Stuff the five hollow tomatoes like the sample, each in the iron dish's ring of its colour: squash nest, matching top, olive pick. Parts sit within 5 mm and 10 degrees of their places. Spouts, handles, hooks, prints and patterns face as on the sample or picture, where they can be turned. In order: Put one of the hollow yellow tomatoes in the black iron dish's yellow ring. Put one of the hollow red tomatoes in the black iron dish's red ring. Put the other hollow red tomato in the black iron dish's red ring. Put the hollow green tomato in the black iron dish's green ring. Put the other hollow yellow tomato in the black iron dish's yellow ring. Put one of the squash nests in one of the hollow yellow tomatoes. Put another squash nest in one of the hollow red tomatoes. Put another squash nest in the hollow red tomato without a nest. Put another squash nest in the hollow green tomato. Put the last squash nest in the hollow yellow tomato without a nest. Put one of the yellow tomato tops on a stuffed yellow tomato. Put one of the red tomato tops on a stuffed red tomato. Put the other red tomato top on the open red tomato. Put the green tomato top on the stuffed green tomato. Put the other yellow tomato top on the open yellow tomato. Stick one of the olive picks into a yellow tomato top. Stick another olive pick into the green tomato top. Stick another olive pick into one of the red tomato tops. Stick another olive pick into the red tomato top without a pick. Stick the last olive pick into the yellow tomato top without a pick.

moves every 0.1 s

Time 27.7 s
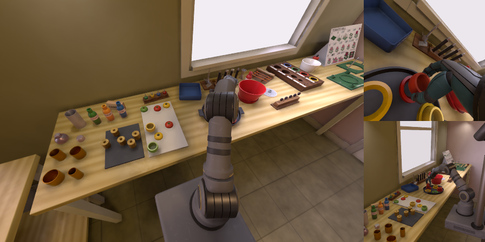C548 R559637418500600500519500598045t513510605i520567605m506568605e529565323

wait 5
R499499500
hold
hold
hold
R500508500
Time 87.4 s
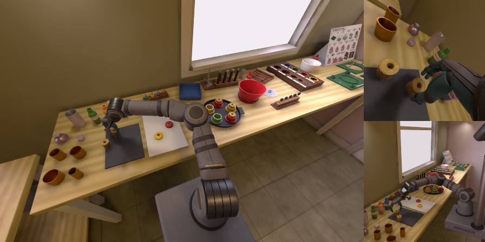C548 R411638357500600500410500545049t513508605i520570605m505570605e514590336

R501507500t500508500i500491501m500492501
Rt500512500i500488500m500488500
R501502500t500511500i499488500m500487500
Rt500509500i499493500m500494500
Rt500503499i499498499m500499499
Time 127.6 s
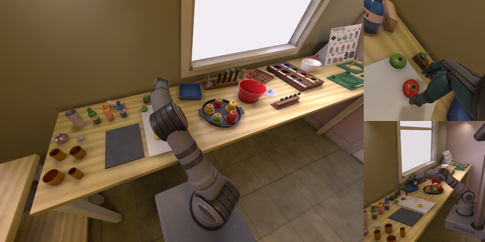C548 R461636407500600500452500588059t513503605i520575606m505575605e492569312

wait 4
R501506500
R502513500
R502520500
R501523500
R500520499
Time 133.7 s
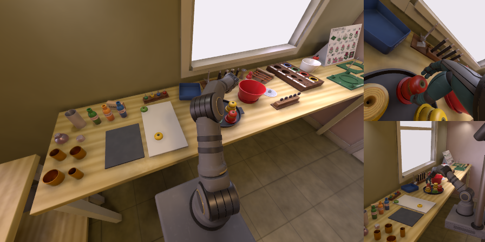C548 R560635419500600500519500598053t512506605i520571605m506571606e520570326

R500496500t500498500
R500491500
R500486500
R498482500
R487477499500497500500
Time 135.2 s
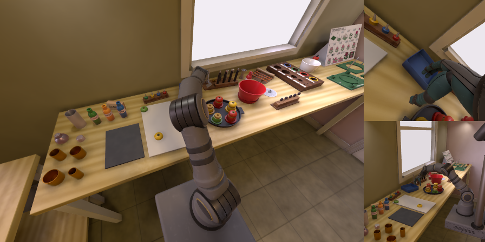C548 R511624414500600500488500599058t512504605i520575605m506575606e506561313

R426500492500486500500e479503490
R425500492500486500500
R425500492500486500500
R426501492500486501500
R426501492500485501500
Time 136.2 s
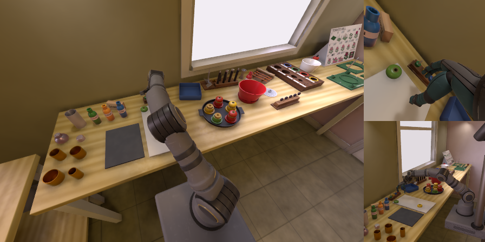C548 R454627407501600500453500588058t512504605i520575605m506575606e491568310

R442523493500489501500
R457526495500492501500
R473524497500495500500
R487517499500497500500
hold
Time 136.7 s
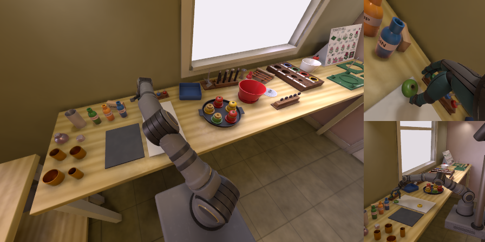C548 R440636405501600500445500583058t512504605i520575605m506575606e486576313

R499504500
hold
hold
hold
R501506500
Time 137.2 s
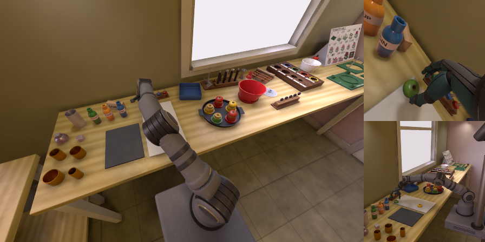C548 R440636405500600500444500583058t512504605i520575605m506575606e486577313

R502513500
R502520500
R501523500
R501520500
R501515500t500502500i500498500m500497500
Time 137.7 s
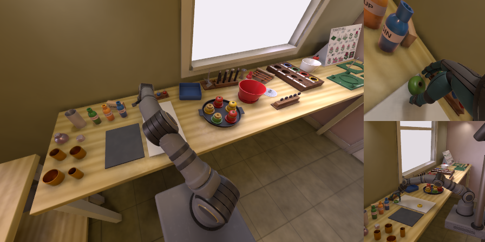C548 R440644405500600500444500583058t512504605i520575605m506575606e485578314

R501509500t500508500i500492500m500492500
R501505500t500511500i500488500m500488500
Rt500511500i500488500m500488500
Rt500509500i500495500m500494500
Rt500502499i499500499m500499499
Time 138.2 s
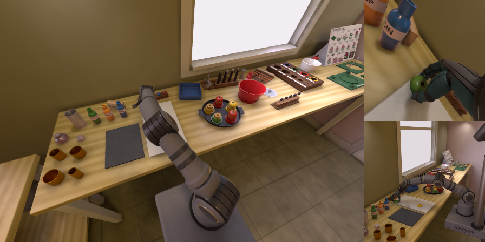C548 R440645405500600500444500583040t512512605i521564606m506564606e485579314

Rt501506499i499498499m499498498
R501497500t501507499m499496499
R501491500t501508499i500495500m500495499
R503482500
R508474499500502500500t500508499
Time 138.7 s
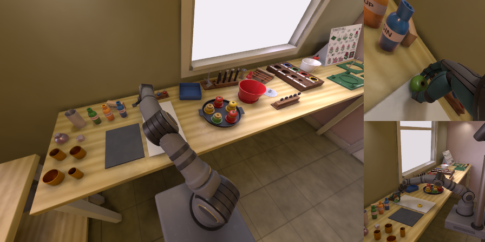C548 R441642405500600500444500583039t513513604i520564605m506564605e486578314

R522467496500504500500
R537464493500508501500
R552467490500510500500
R563473488499512500500e518463475
R568480486499514500500e519466475
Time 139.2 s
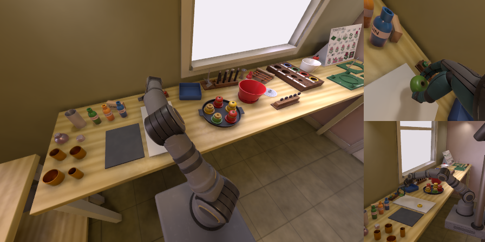C548 R457631402500600500454500589038t512513604i520564605m506564605e490567307

R572486486499515500500e521469476
R573490485500515500500e523472478
R574494486500515500500e524475481
R574496486500515500500e524479483
R574498486499515500500
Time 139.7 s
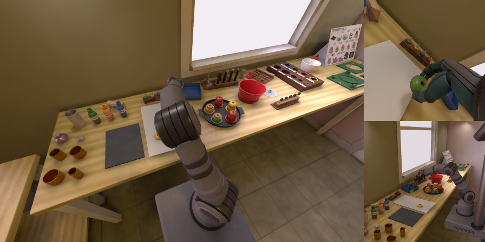C548 R485627397499600501473499596038t512513604i520564605m506564605e499556299

R573499485499515499500
R573500485499515499500
R573500485499515499500
R574501486500515500500
R574501486500515500500
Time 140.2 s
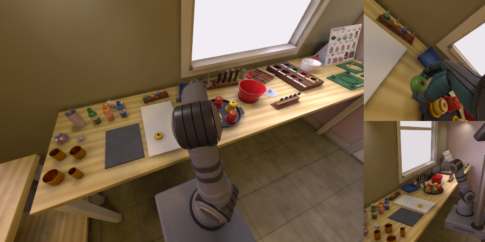C548 R513627392500600500492500600038t512513604i520564605m506564605e509550294

R574500486500515500500
R574500486499515500500
R572501486499514500500
R569503487499514500500e512498503
R563505488500512499500e509500505
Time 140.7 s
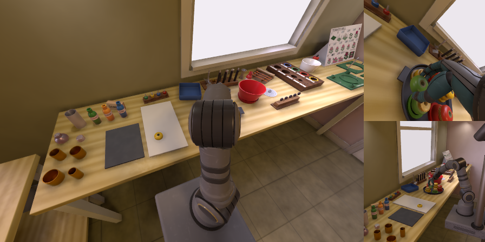C548 R540628387499600500511500599038t512513604i520564605m506564605e517547293

R550508490500510499500
R536511493500507499500
R521509496
hold
R504502500500501500500
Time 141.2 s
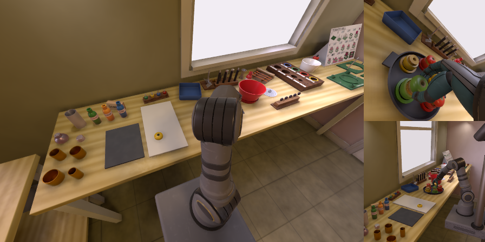C548 R552631384500600500519500598038t512513604i520564605m506564605e519548296

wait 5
R499500501
hold
hold
hold
hold
R500505502
R501509503
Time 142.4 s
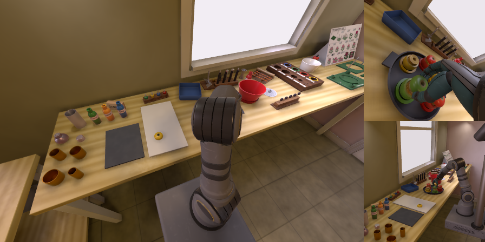C548 R552631385500600500519500598038t512513604i520564605m506564605e518548296

R501510502
hold
R500506501
R500506501
hold
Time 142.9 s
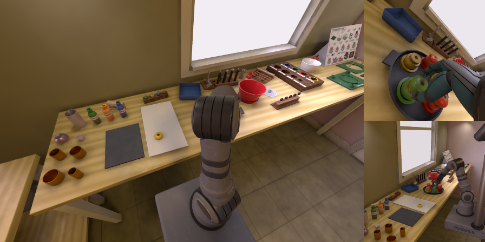C548 R552634385500600500519500598038t512513604i520564605m506564605e518549298

Rt501506500m500497500
R500501500t500502500i500499500m500499500
Rt500499500i500501500m500501500
Rt500499500i500502500m500502500
Rt500498500i500502500m500502500
Rt500498500i500503500m500502500
Rt500496500i500505500m500505500
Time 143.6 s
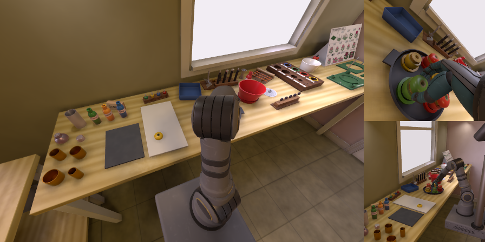C548 R552635385500600500519500598044t512510605i520566606m506566605e519549298

Rt500498500
hold
hold
Rt500498500i500503500m500503500
R500496500t500495500i500505500m500505500
R499491500
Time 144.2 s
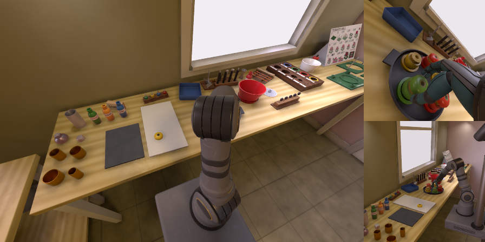C548 R552634385500600500519500598056t512505605i520574606m506574605e519549298

R493484498500498500500
R484480495500494500500
R467481488500488500500
R451485482500482500500
R438492477500478500500
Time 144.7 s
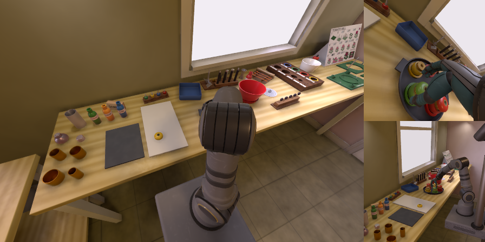C548 R544628382500600500509500600059t512503605i520575606m506575605e521546290

R431497474499475500500
R427500473499473501500
R426499473500472500500
R426499473500472500500
R426499473500473500500
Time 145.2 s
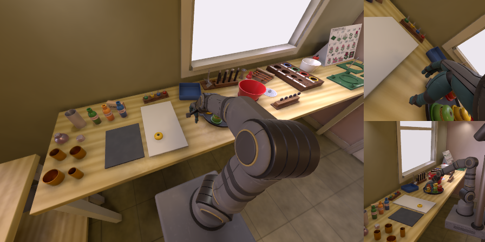C548 R514627371500600500472500596059t512503605i520575606m506575605e536545279

R426500472500473500500
R426502472500473500500
R426504472500472501500
R427507473499473501500
R431511475499475501500
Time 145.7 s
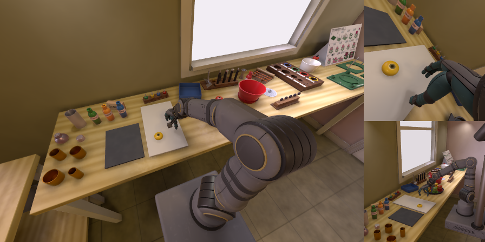C548 R485629360500600500440500580059t512503605i520575606m506575605e536545280

R438516477499477500500e475499515
R453518482500482500500e471499511
R469516488501488501500e483500512
R482514493501493501500e496502514
R490510497e504502513
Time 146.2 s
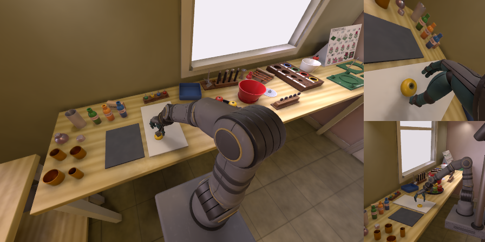C548 R471635354500600500426500567059t512503605i520575606m506575605e529545285

hold
hold
hold
hold
hold
hold
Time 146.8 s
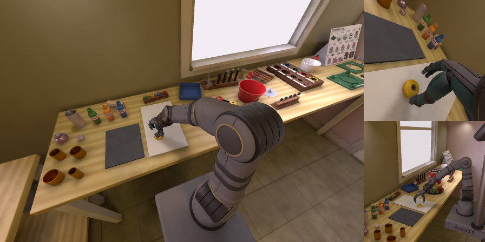C548 R469636354500600500425500566059t512503605i520575606m506575605e529545287

R501507500
R502514500
R502521500
R501524500
R501521500
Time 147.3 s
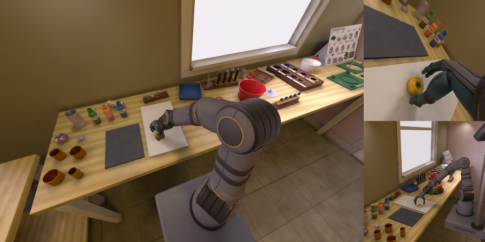C548 R470642354500600500425500566059t512503605i520575606m506575605e531546291

R501516500t500502500i500498500m500497500
R501510500t500508500i500492500m500492500
Rt500512500i500489500m500488500
R500503500t500511500i500489500m500488500
Rt500510500i500495500m500495500
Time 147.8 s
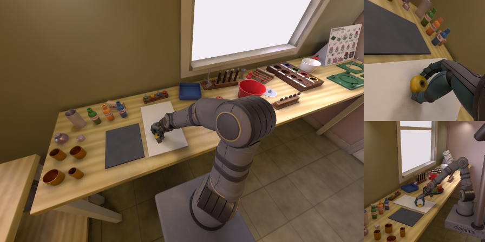C548 R470645354500600500425499566041t512511605i521565606m506565606e531547295

Rt501501500i499500500m499500500
R501501500t501505499i499498499m499498499
R500498501t501507499i499496499m500497499
R501493501
R502483502500501500500t501509499i500495500m500495499
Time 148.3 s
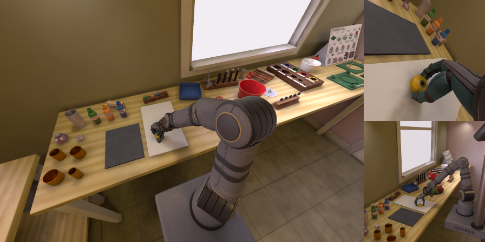C548 R470645354500600500425500566040t512512604i520565605m506565605e531547294

R506474505500502500500
R514469510500505500500
R522469515500507500500
R531471520500510500500e504497480
R542475528499514500500e509498487
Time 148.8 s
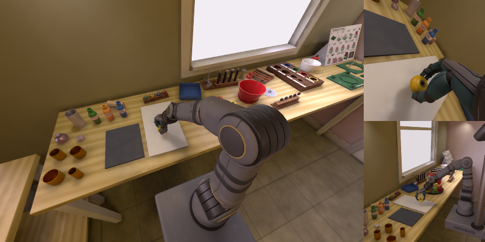C548 R476633359500600500430499572039t513513604i520564606m505564605e531545285

R551479534499517500500
R558483538500519500500
R561487540500520500500
R562491541500521500500e504502508
R562495542500521499500
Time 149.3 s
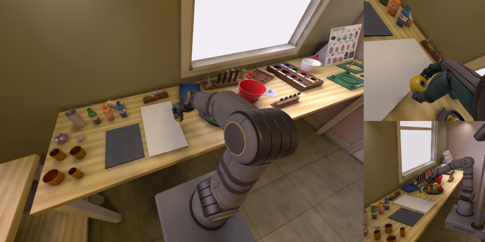C548 R498628373499600500451500587039t513513604i520564606m505564605e533545285

R562498542500521499500
R562500542500521499500
R562501542500521499500t499508499
R562501542500521499500
R562502542500521499500
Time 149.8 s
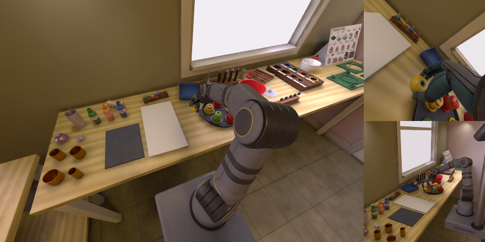C548 R519627388500600500473500596038t512513604i520564606m505564605e540548293

R561503540500521499500e523515526
R558504538501519499500e525518526
R551506533501517499500e525518523
R539509526501513500500e520517519
R526510518501509500500e515513514
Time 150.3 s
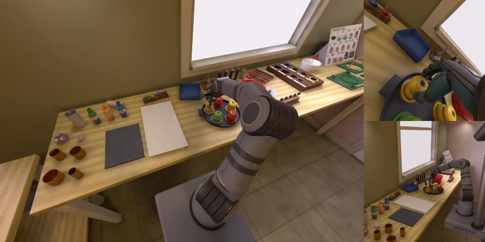C548 R541629402500600500499500600038t511513604i520564606m505564605e549554303

R514508510
hold
hold
hold
hold
R499505501t502508499
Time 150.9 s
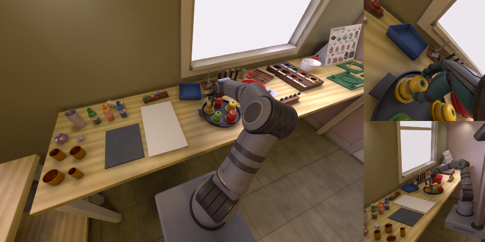C548 R543631404500600500502500600038t511513604i520564606m505564605e551556305

R499508503
R499509503e504505505
R499506502e506505503
R499505501e506504502
R500505500e505504502
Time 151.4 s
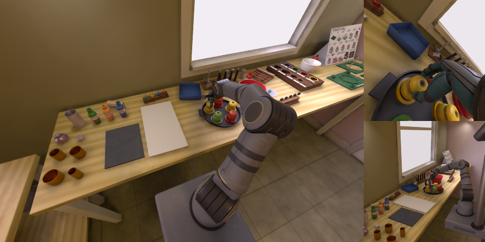C548 R543634405500600500502500600038t513513604i520564606m505564605e552558306

Re504503502
R500503500t500506499i500497499m500497499
Rt500502500i500499500m500499500
Rt500499500i500501500m500501500
Rt500499500i500502500m500502500
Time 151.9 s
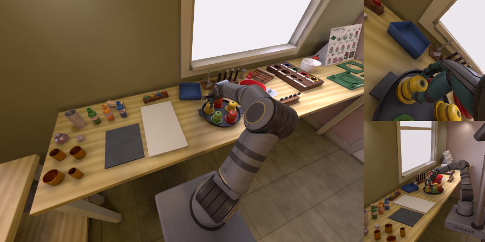C548 R543635405500600500502500600040t512512604i520565606m505565605e553558306

Rt500498500i500502500m500502500
Rt500498500i500502500m500502500
Rt500496500i500506500m500505500
Rt500497500i500505500
hold
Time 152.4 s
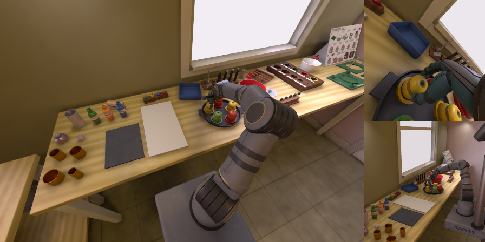C548 R543635405500600500502500600051t512507604i520571606m506571605e553558306

hold
R500499501t501498500i500502500m500503500
R500496501t501496500i500504500m500504500
R500490500
R500479500m500502500
R500469500t500499500
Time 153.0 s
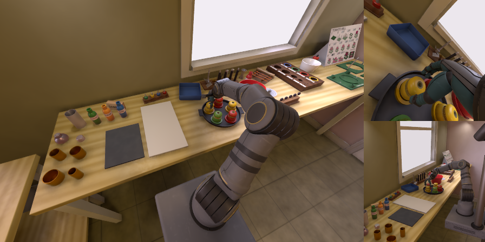C548 R543631405500600500501500600058t513504604i520575606m506575605e553558305

R500464500
R500465500
R500474500
hold
hold
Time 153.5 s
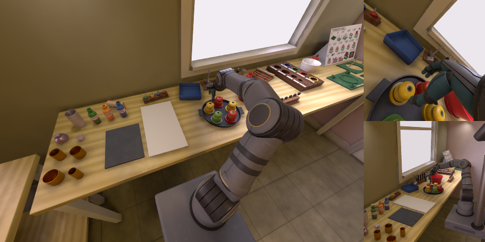C548 R543621405500600500502500600059t513503604i520575606m506575605e553556303

hold
hold
hold
hold
B499495500
B497487500
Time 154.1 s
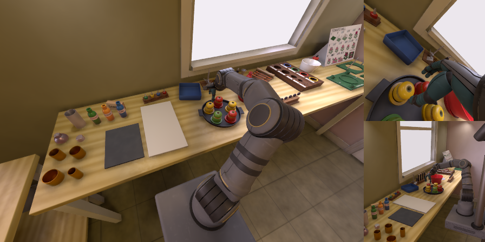C548 R543620405500600500502500600059t513503604i520575606m506575605e554556303

B495477500
B492467500
B490458500
B488451500
B487445500
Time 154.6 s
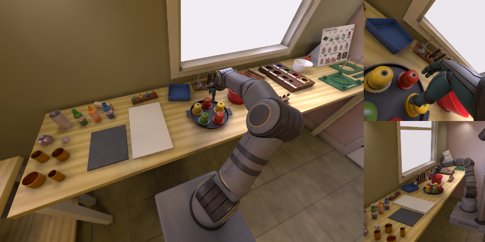C549 R544625408500600500503500600059t513503604i520575606m506575605e550560305

B486439500
B485434500
B484432500
B484431500
B484431500
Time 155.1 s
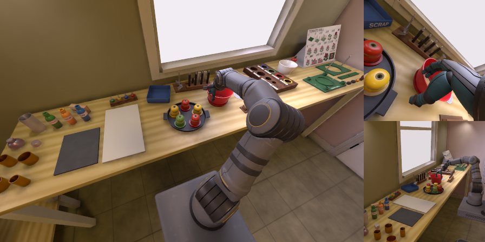C549 R546621403500600500503500600059t513503604i520575606m506575605e551557300

B485432500
B485435499
B486440499
B487445500
B489452500
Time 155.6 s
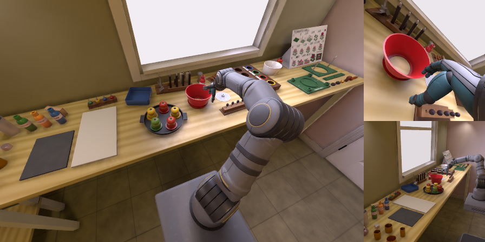C549 R548625404500600500503500600059t513503604i520575606m506575605e553561301

B491460500
B493469500
B495478500
B497487500
hold
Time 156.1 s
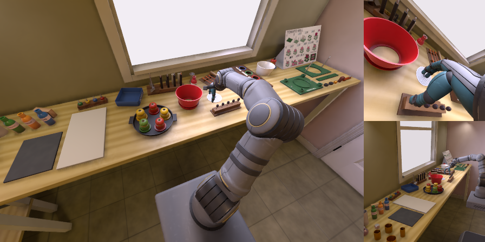C549 R540620408500600500502500600059t513503604i520575606m506575605e549556306

hold
hold
hold
hold
R505501498500502500500t500506500i500496500m500495500
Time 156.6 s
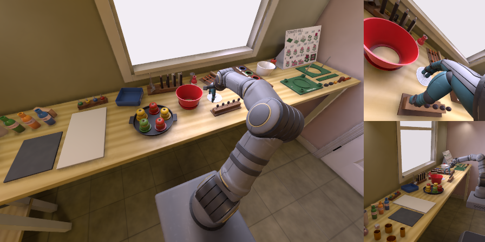C549 R540620408500600500502500600058t513504604i520575606m506575605e549556306

R511503496500505500500t500511500i500490500m500489500
R520507493500509500500t500512500i500489500m500488500
R526511491500512500500t500511500i500489500m500490500
R527513491500512500500t500503500i499499500m500499500
R523513492500511500500t500499500i500498500m500499500e502499496
